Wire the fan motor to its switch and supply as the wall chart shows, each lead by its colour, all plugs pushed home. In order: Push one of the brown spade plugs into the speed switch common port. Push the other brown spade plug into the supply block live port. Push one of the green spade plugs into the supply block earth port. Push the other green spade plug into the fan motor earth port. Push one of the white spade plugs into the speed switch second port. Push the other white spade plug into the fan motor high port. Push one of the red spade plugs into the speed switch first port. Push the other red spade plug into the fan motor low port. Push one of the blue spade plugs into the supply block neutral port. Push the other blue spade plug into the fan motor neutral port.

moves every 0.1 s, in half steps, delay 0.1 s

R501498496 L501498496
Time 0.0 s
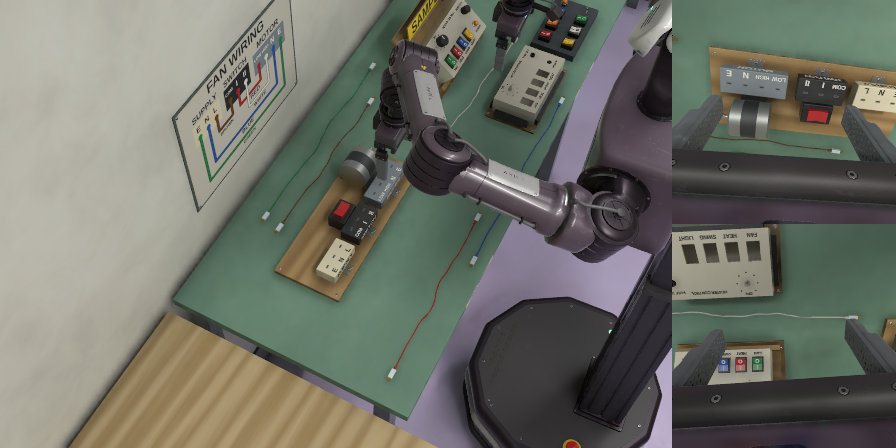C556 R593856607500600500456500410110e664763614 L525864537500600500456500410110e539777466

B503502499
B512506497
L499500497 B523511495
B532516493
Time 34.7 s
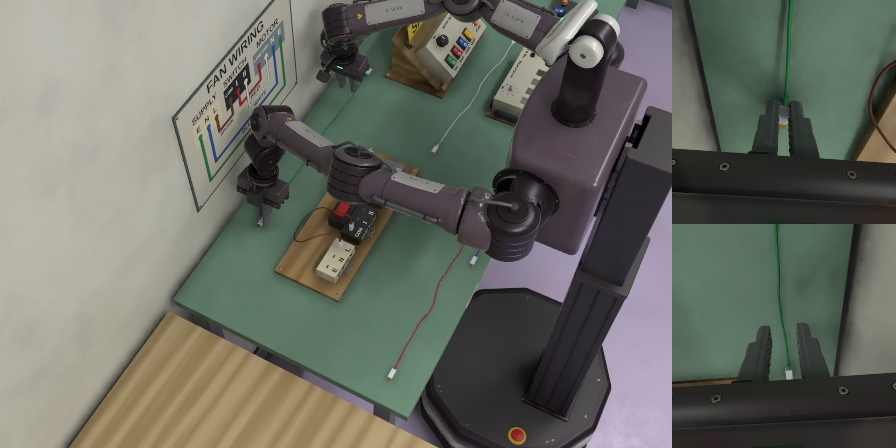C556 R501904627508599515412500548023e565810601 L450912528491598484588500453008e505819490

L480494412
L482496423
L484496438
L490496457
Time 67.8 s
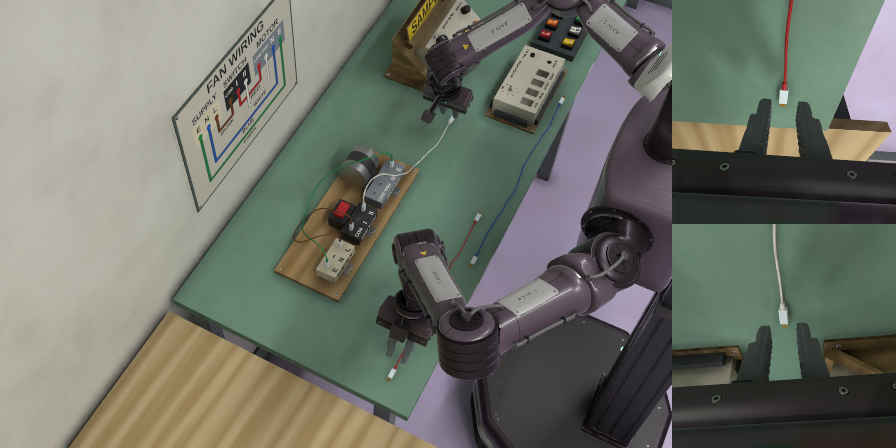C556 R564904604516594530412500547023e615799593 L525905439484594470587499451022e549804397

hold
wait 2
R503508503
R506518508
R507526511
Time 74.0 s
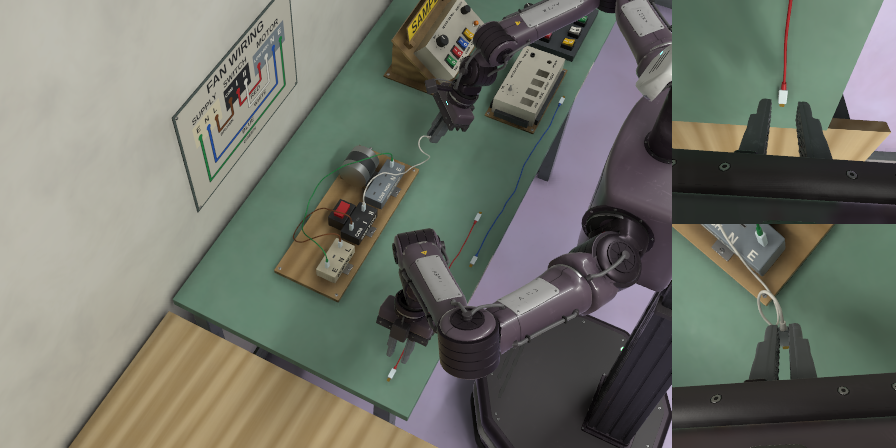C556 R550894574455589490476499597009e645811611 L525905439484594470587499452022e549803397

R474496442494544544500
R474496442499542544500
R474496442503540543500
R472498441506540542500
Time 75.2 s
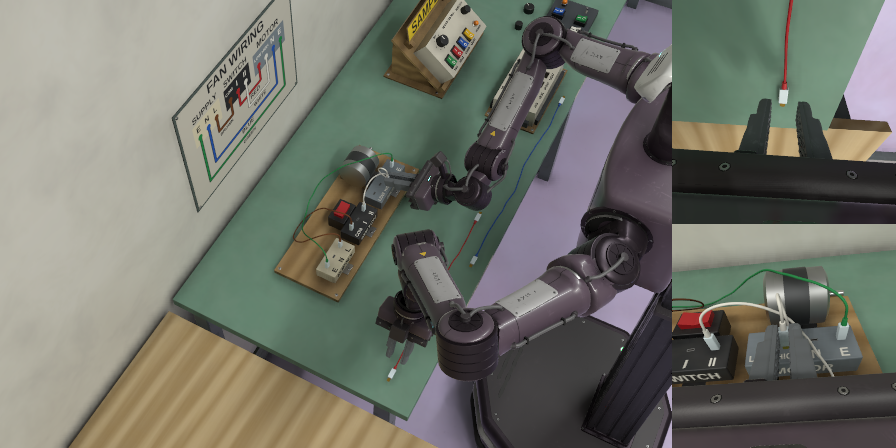C556 R522897549418534546549500587009e610830589 L525905439484594470587499451022e549804398

R489500509
hold
R503498499
hold
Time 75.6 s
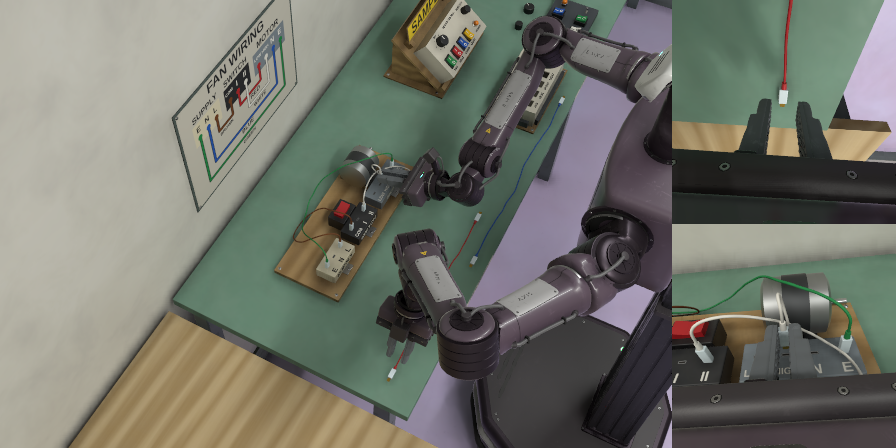C556 R519898551418535545548500588009e610830588 L525905439484594470587499451022e549804398

hold
R502504501
R502508501499502502500
R503510499
R504508501
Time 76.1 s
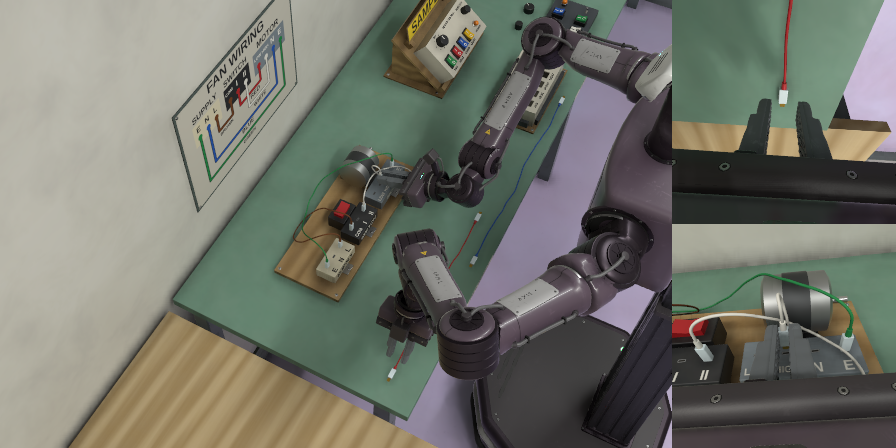C556 R519899551418534545548500588009e609830588 L525905439484594470587499452022e549804398

R504508501
R502510501501498498500
R504518501501498496500
R504528501502496494500
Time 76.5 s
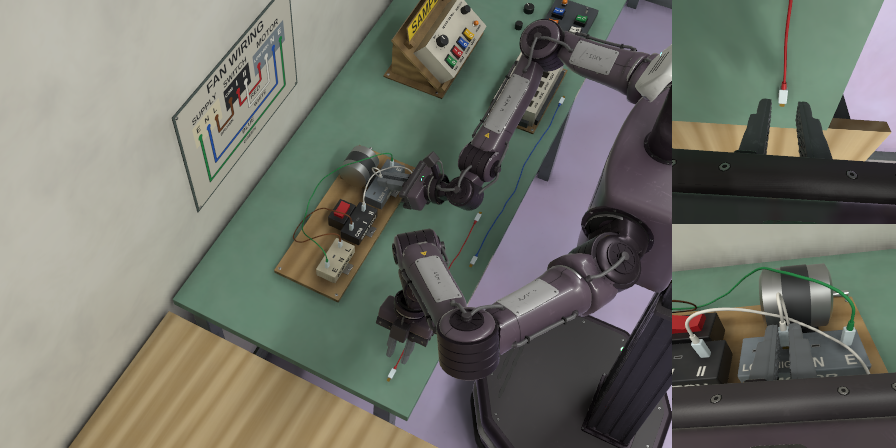C556 R519901551418534545548500588009e609831587 L525905439484594470587500452022e549804398

R506536500501496492500
R506540502499496489500
R506540502
hold
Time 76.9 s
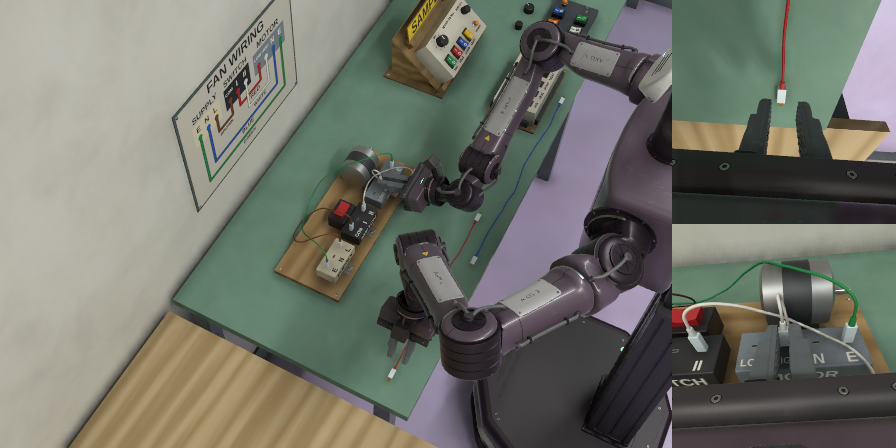C556 R519902551417533545547499588009e607830585 L526905439484594470587500452022e549803398

hold
R506522502498500493500
R504510501497502497500
R502502501496502499500
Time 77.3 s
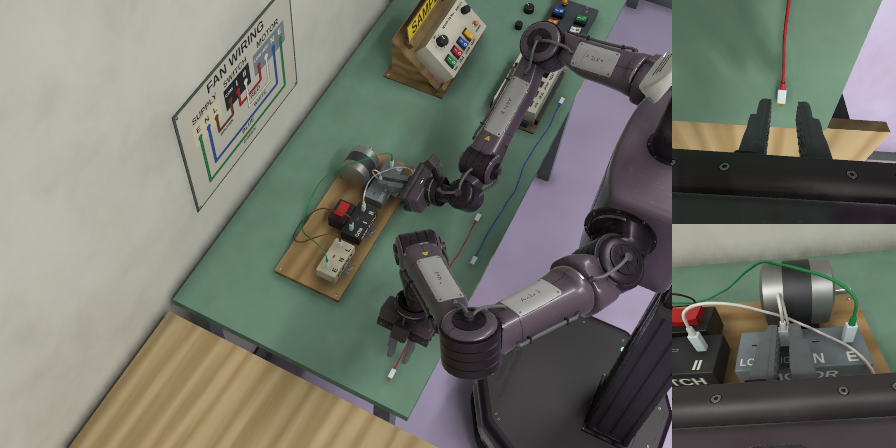C556 R519902551417533545547499588009e607830585 L526905439484594470587500452022e548804398

R502498501
R502496501
hold
R502496501499502502500
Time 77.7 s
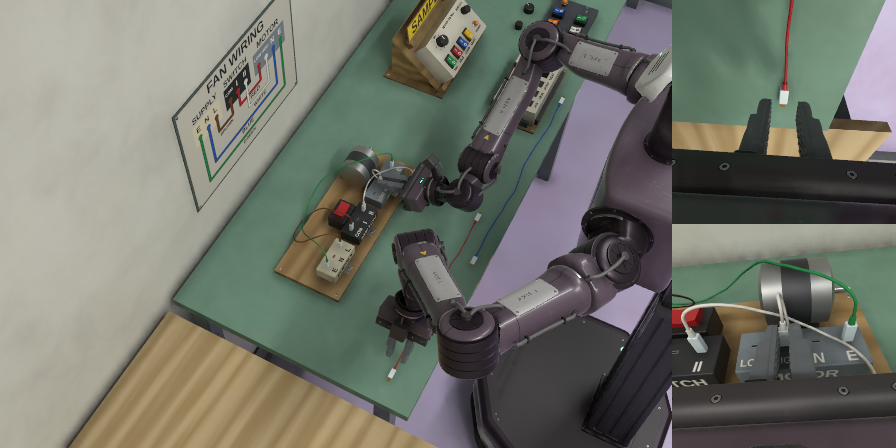C556 R519902551418534545548500588009e608831586 L525905439484594470587499451022e549804398

hold
R502496501499500502500
hold
R502496501499500502514
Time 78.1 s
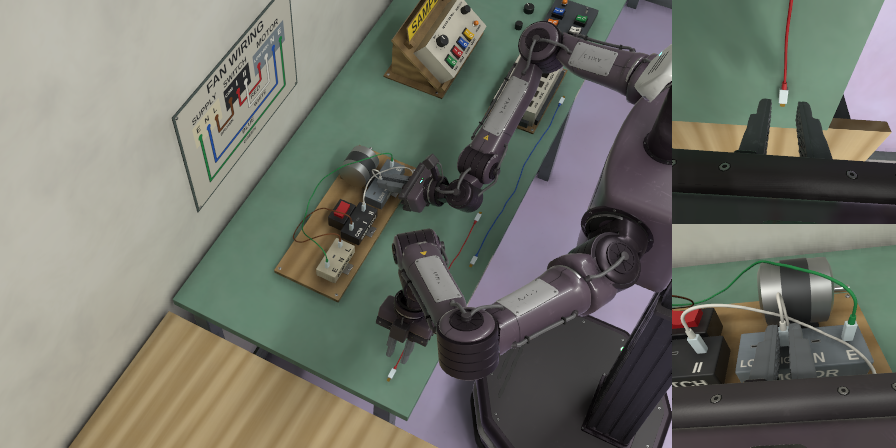C556 R519902551418534546549500587009e608831586 L525905439484594470587499451022e549804397

hold
hold
hold
hold
hold
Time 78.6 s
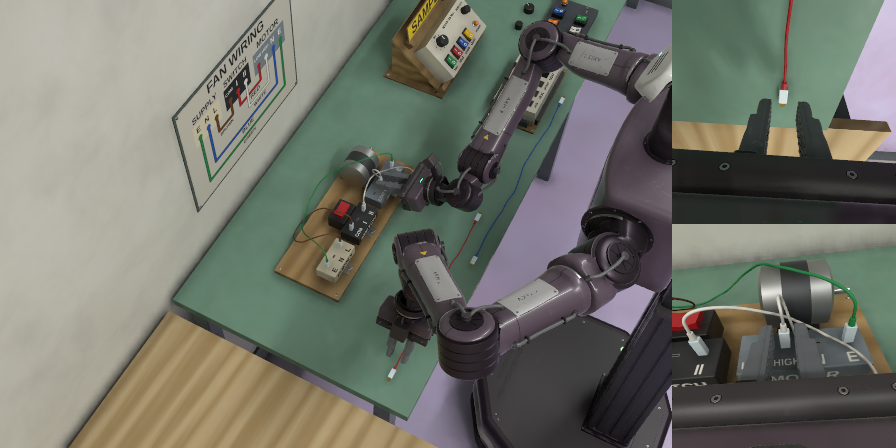C556 R519902551418534546549501587023e608831586 L525905439484594470587499451022e549804397

hold
hold
hold
R519496491
R535490482501498498500
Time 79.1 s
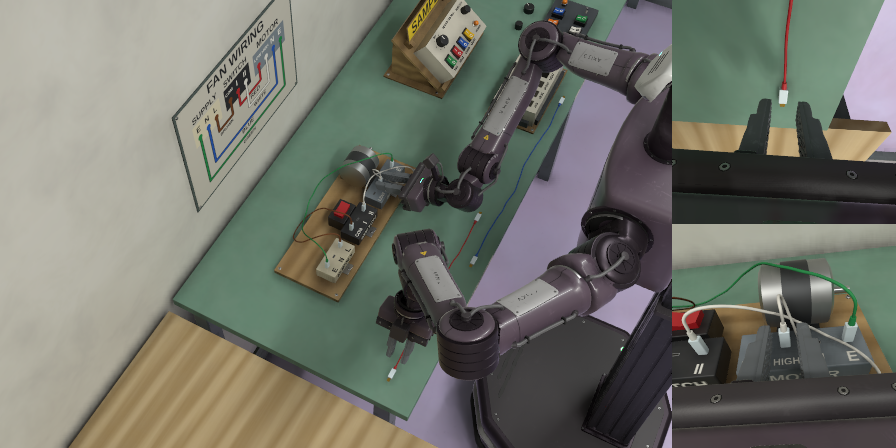C556 R520902551418534546549501587023e608831586 L525905439484594470587499452022e549804398

R538472466504488493500
R532450451506478487500
R515440446510466480500
R498438447512458475500
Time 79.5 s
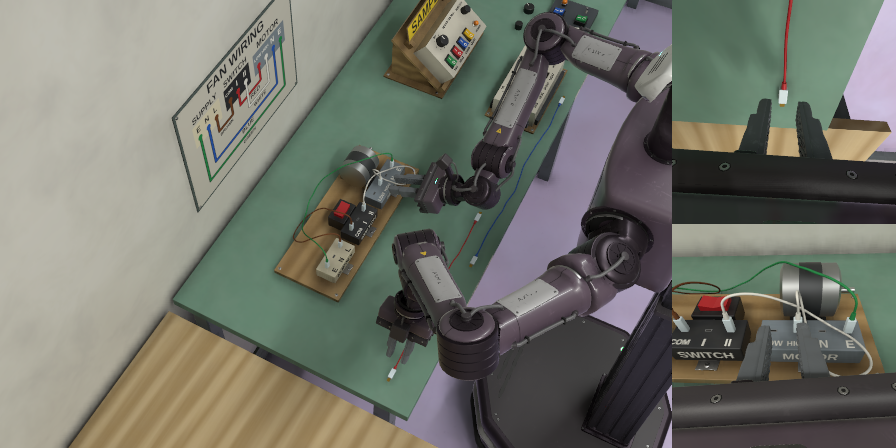C556 R527894542415539537537494593023e611829590 L525905439484594470587499451022e549804398

R504452449513454471500
R520470450517452467500
R534484452519452466500
R544494455518452464500
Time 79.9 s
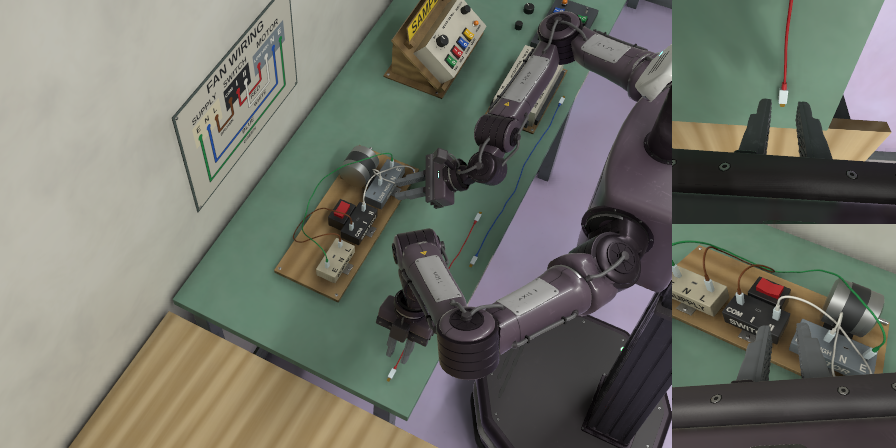C556 R529885530418556512499479598023e619834596 L525905439484594470587499451022e549804398

R550498461518454462500
R558498470521456460500
R565498479522458457500e463450484
R571500487523460455500e461414485
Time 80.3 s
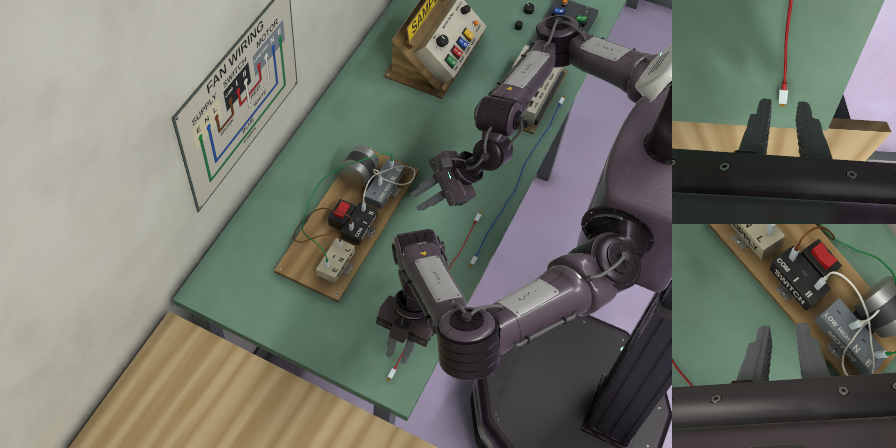C556 R540885522437577495458471586023e617834593 L525905439484594470587499452022e549804398

R576502497525462455500e465394485
R580504506525466453500e472396476 Le497502503
R586510513523470453500e476404469
R586518519523474453500e478416464
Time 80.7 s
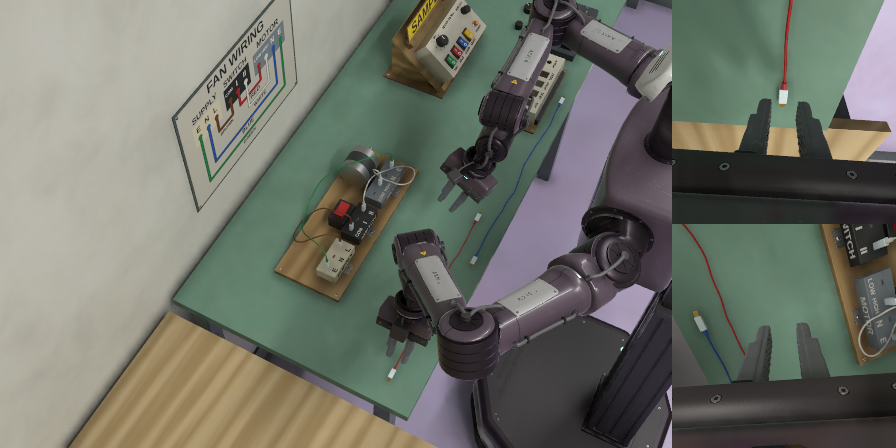C556 R557885521468595497428478565023e609814590 L525905439484594470587499451022e549804398

R580538527523478453500e475434454
R568554532522482457500e473446447
R547562532517488466500e473464447
R524558529514494477500e475478452
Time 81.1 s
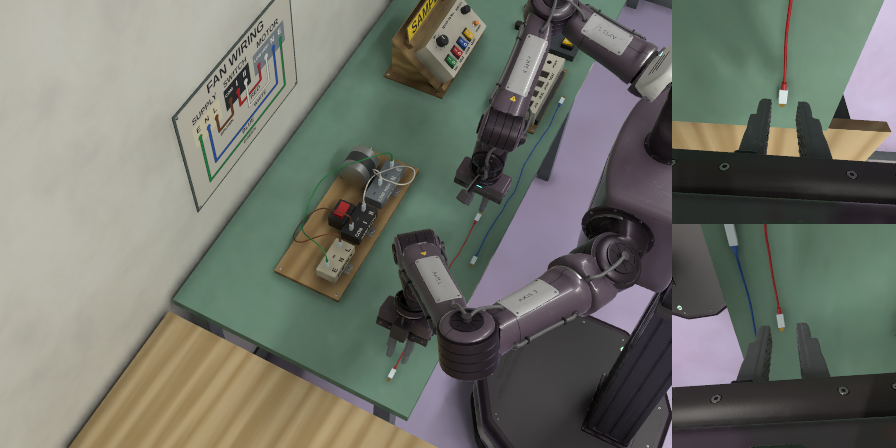C556 R573895527501599511413495550023e604799581 L525905439484594470587499451022e549804398

R511546518507496490500e482486463
R506532508e491488476
R503514503e495492488
hold
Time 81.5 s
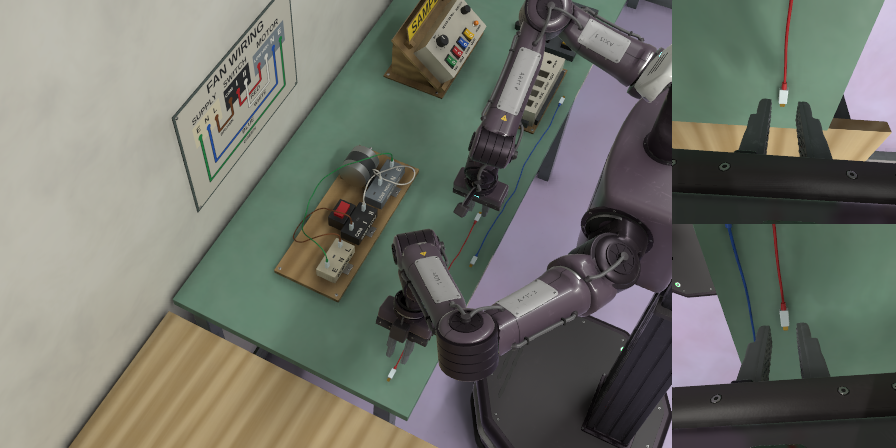C556 R575904530508598516412500548023e601795573 L525905439484594470587499451022e549804397

hold
hold
R504510501 L499508496
R505524504 L498520493499500502500
R503532505498502499500 L497528491
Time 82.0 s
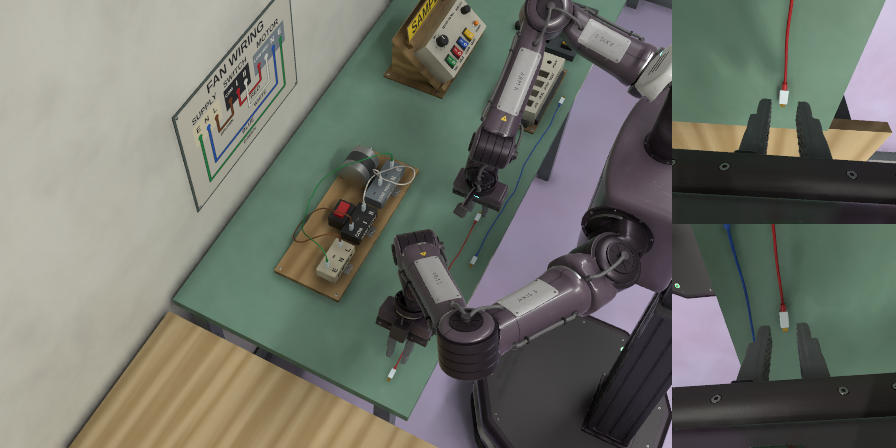C556 R575905530508599515412500548023e600795572 L525906439484594470587500452022e549804397

R503532505 L497530491499498502500
R505532506500500500500 L497528491
R505528506 L498524493
R505520504 L500518494
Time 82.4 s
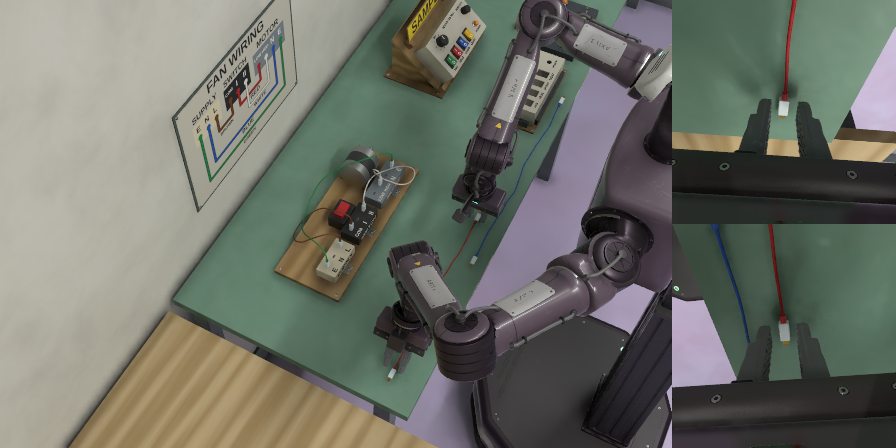C556 R575913531509599515412500548023e599800572 L524912437484594470588500452022e548807398

R504514501 L499512496
hold
hold
R504504501500500500478 L501504498500500500478
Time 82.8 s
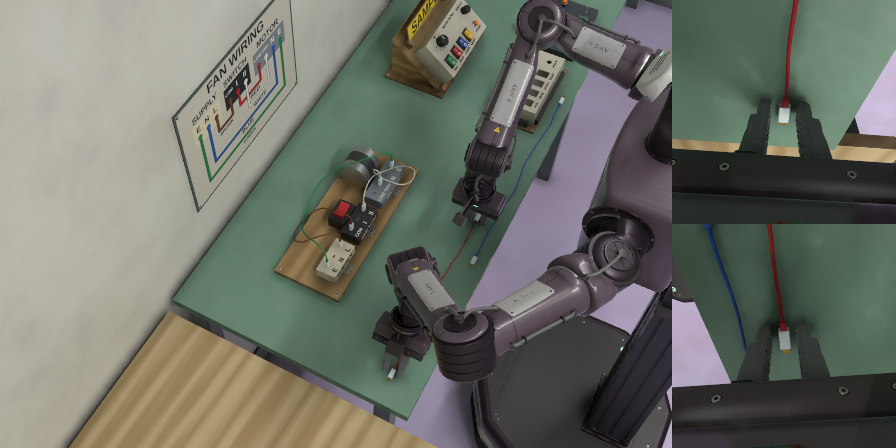C556 R575916532508599515412500548023e598802572 L523915436483594470588500452022e548808398

hold
hold
hold
R501504503 L501504498
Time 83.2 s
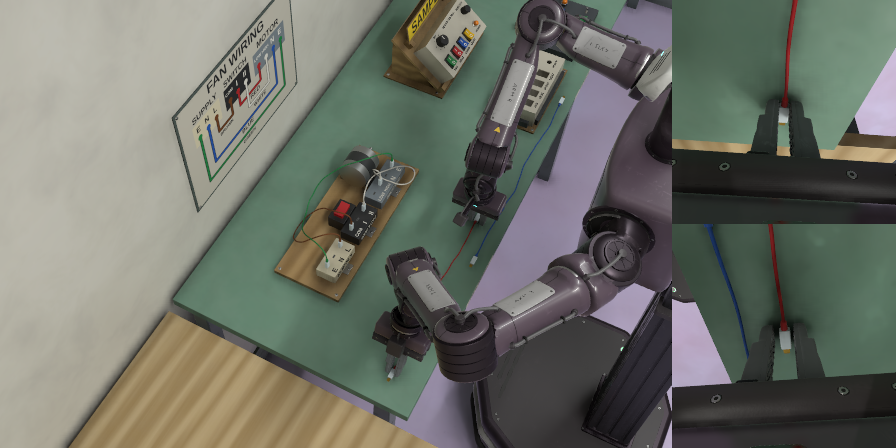C556 R576916531508599515412500548011e598802572 L523915436484594470588500452009e548808398

hold
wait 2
R497488503 L501486504
R492468504498502499500 L498464514503498499500
R489446503487514507500 L496440526514484494500
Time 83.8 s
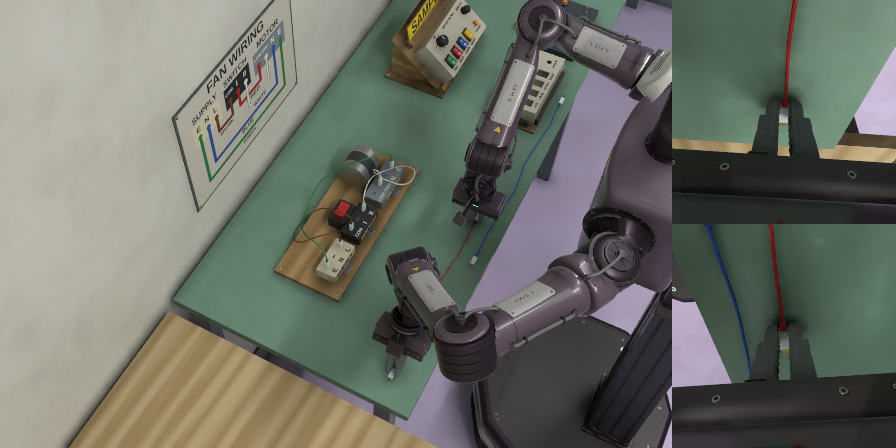C556 R575915532508599515412500548009e599801572 L523914436483594470588500452008e548807398

R486434504478526516500 L497428537526470489500
R479440506472536523500 L498434547535462488500
R469452505469540526500 L493450556542456488500
R461464504470542528500 L488466559545454489500
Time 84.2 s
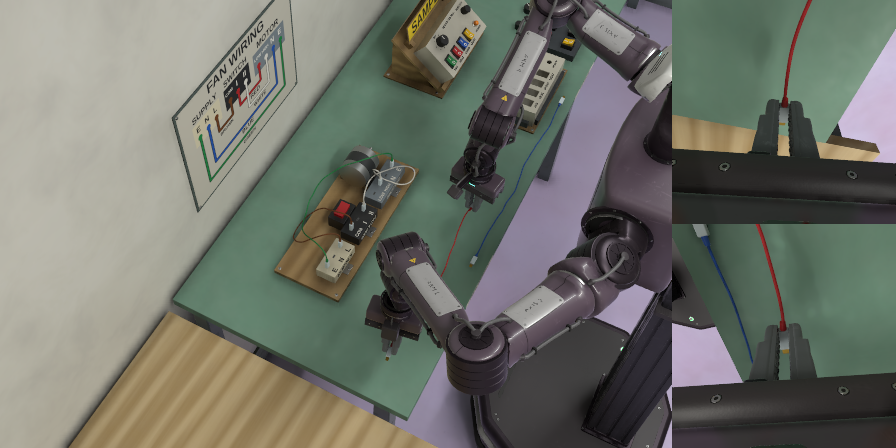C556 R571902532499600500423499563009e609796585 L522901444494599485596501470008e553806392

R459474504471542531500 L486478557548454494500
R460480502474542536500e558522550 L489486555548452500500
R460484502478542537500 L491488556549452505500
R460488502481542540500 L492490558548452509500
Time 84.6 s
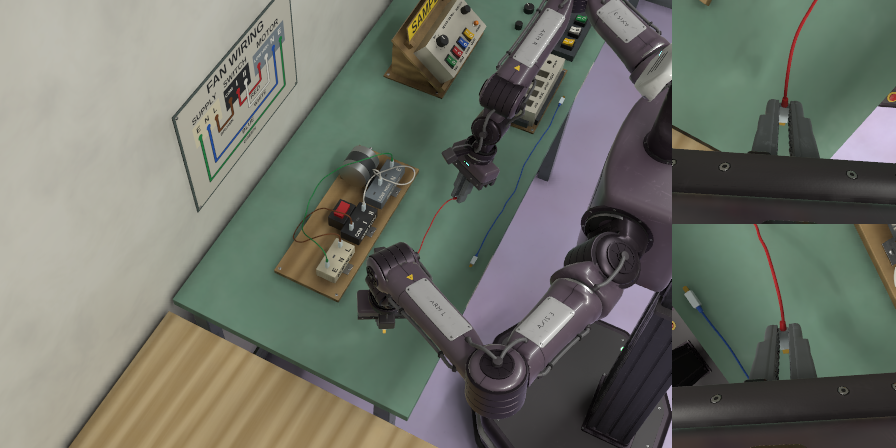C556 R561896533472594483447500585009e623800599 L518895457498598520600500507008e561811383

R459492504483542541500 L490492558546452514500
R458494506487542542500 L490494558545454518500
R459494504491542543500 L490494558543454522500
R457496503494542544500 L491494556540454525500
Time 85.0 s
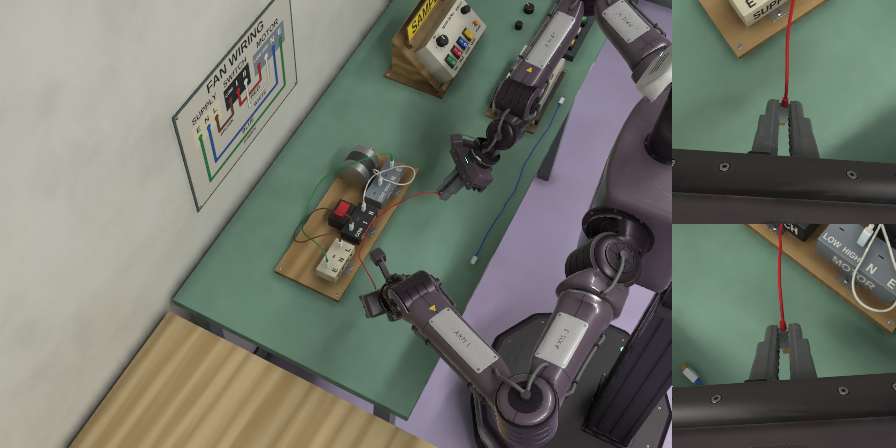C556 R552894534440579486477500597009e629808604 L516894469477584549591500542008e572818374

R457496503497542543500e460538479 L492494552536458526500
R455496505501544544500 L493494548528464525500
R452498506505544544500 L494496544522468524500e450498532
R451500508510542541500 L495498542519472521500
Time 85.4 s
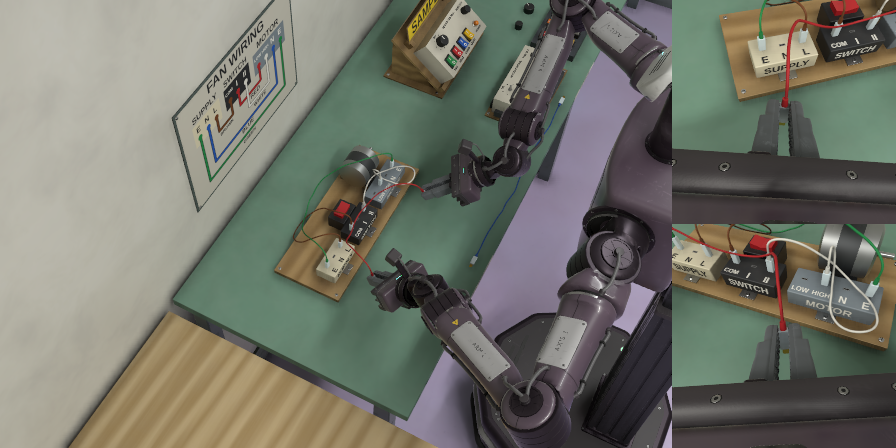C556 R542893535416554509511501599009e621817600 L513892481446562557573500568008e573819374

R446500510513540540500 L496498541517476520500
R440508517514536536500 L494496540515478519500e432532562
R440514525513532531500 L496494541511478518500e445558562
R443514528509518519500 L497496541510480516500e444558572
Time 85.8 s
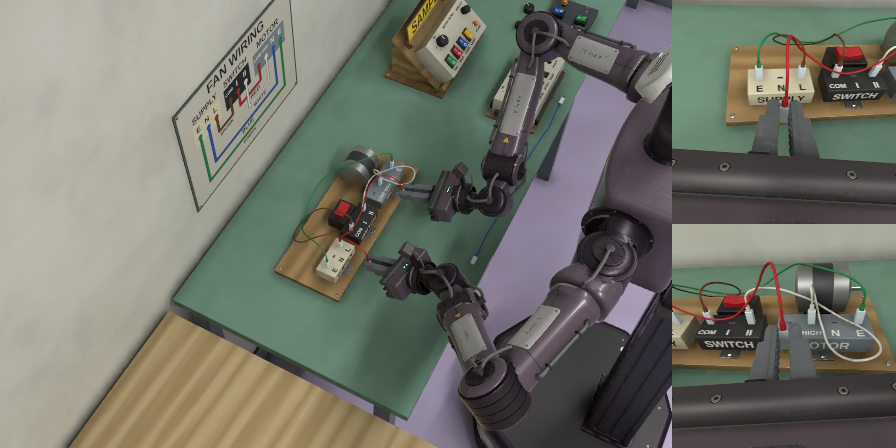C556 R529895538412526539540500592009e603823582 L511892490428546552559500581008e559821385

R447512529503506505500 L498496539508484513500
R461506525 L496494532505490510500
R476502516 L499496523503494505500
R490500505
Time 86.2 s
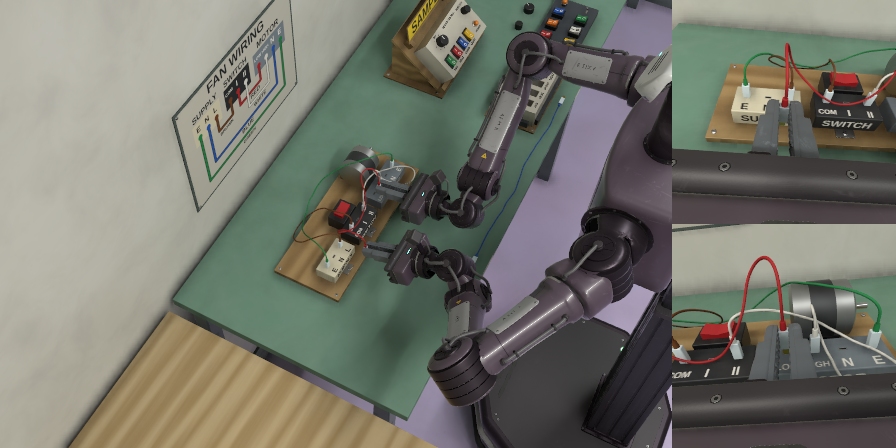C556 R518897543414517548549500587009e600827575 L510891497419537545549500587008e549831399

L504498501
hold
hold
hold
